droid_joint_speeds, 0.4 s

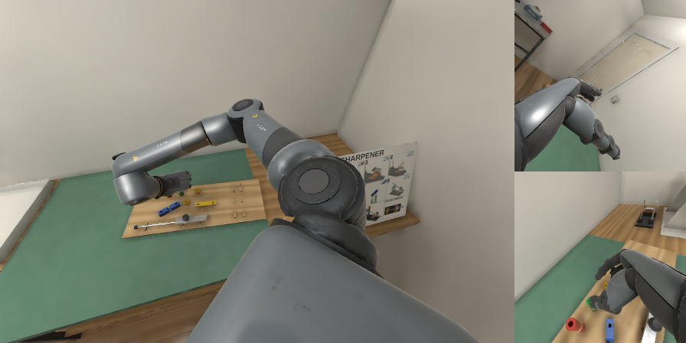R joints 69 52 -78 91 -132 104 10, 581 -250 961, 61 -21 -77, -50 -85 -16, 19, tips 17 21 123, 26 71 125, 6 44 75, -13 40 67. L joints -46 80 68 137 -122 34 -40, 486 278 1347, 75 -67 -2, -66 -74 11, 96, tips 17 13 122, 29 -106 123, 6 -107 125, -18 -107 121. Torso joints 724. Base. Head -57 48. Camera 94 -65 1478, 37 -56 -74, -83 -55 0

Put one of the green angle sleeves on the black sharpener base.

[-0.03, -0.19, -0.10, -0.18, -0.08, -0.07, 0.02, 0.80, 0.000, 0.000, 0.000, 0.000, 0.000, 0.000, 0.000, 0.000, 0.000, 0.000, 0.000, 0.000, -0.01, -0.01, 0.00, -0.01, 0.01, -0.01, -0.02, 0.00, 0.000, 0.000, 0.000, 0.000, 0.000, 0.000, 0.000, 0.000, 0.000, 0.000, 0.000, 0.000, -0.001, 0.000, 0.000, 0.000, 0.00, 0.00]
